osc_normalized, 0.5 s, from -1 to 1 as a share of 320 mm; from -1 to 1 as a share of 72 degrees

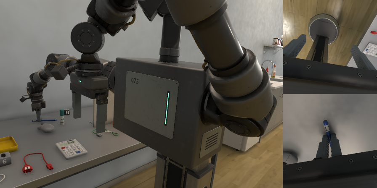R 177 -882 13, -6 3 -100, -45 -89 0, 8. L 315 -39 305, 0 0 -100, 0 -100 0, 110. Base. Camera 572 415 503, -68 -69 -23, -72 69 7

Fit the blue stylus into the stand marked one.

[0.001, 0.001, 0.084, 0.000, 0.000, 0.000, 1.00, 0.000, 0.000, 0.000, 0.000, 0.000, 0.000, -1.00, 0.000, 0.000, 0.000]
